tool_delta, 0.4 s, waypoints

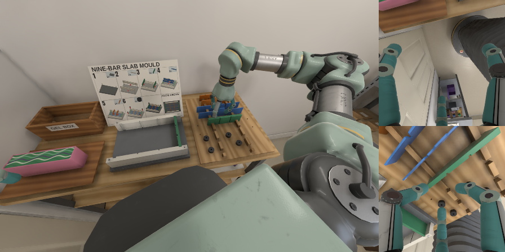R 139 416 438, -2 100 0, 50 1 -87, 55, tips 0 -35 147, 31 17 147, -31 17 146. L -403 241 35, 0 100 0, 88 0 47, 142, tips 0 82 147, 71 -41 147, -71 -41 147. Base. Head -28 50. Camera 540, 0 77 64, 100 0 0

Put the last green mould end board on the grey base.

R552509519499502537500t500500500i500500500m500500500 L500500500 B500500500
